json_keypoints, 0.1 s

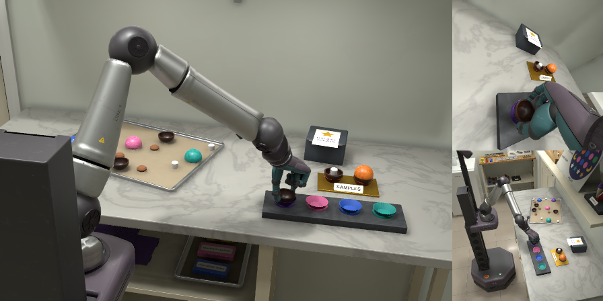R 430 -415 49, 0 0 -100, 80 -59 0, 30, tips 15 16 124, 15 77 125, 6 45 63, -10 43 56, -22 42 51. Base. Camera -783 -416 763, 89 12 -45, 15 -99 4
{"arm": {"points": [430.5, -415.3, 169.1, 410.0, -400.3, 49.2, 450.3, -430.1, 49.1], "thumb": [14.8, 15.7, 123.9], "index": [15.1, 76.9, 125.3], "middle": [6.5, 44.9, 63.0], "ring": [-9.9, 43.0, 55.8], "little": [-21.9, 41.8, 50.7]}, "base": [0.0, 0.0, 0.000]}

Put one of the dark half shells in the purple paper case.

{"arm": {"points": [430.5, -415.6, 171.4, 409.6, -400.3, 51.5, 450.7, -430.6, 51.3], "thumb": [14.8, 13.7, 123.9], "index": [15.1, 78.9, 125.3], "middle": [6.5, 44.9, 62.9], "ring": [-10.0, 43.3, 55.6], "little": [-21.1, 40.9, 51.4]}}
